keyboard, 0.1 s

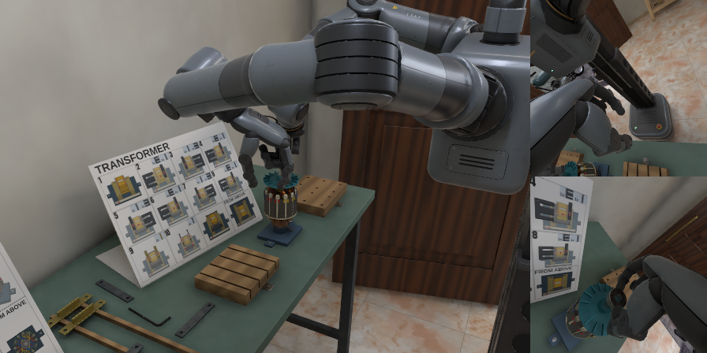R 44 499 1140, 0 100 1, 6 -1 100, 14, tips 17 25 108, 26 66 109, 6 45 63, -13 42 57. L 3 383 810, -1 100 1, -100 0 -2, 20, tips 17 -21 124, 26 -72 125, 6 -44 75, -13 -40 67. Base. Camera 704, 0 42 91, 100 0 0

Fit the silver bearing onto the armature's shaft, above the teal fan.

R> f2 x14 L> x1
